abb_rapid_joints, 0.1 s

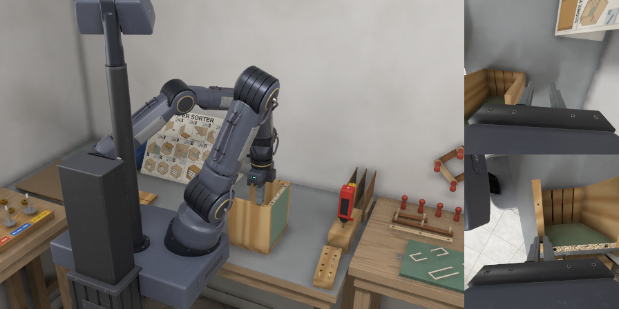R joints 15 4 11 132 -29 46 -73, 301 -256 206, 0 0 -100, 100 0 0, 6. L joints -46 71 -32 49 13 76 117, 555 -106 210, 0 2 -100, 100 1 0, 30. Torso joints 581. Base. Camera -960 -765 1019, 81 39 -43, 43 -90 0
T_ROB_R: MoveAbsJ [15.0,4.4,11.3,132.3,-29.5,46.0,-72.6], vmax, fine, tool0;
T_ROB_R: g_MoveTo 6.2;
T_ROB_L: MoveAbsJ [-45.5,70.9,-31.9,48.9,12.7,75.6,116.9], vmax, fine, tool0;
T_ROB_L: g_MoveTo 29.8;
Set_torso [581.2];
Set_base [0.0,0.0,0.0];

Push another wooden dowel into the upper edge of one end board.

T_ROB_R: MoveAbsJ [15.0,4.6,11.2,132.3,-29.6,45.8,-72.6], vmax, fine, tool0;
T_ROB_R: g_MoveTo 18.2;
T_ROB_L: MoveAbsJ [-45.5,70.9,-32.0,48.9,12.7,75.5,116.9], vmax, fine, tool0;
Set_base [0.0,-0.1,0.0];
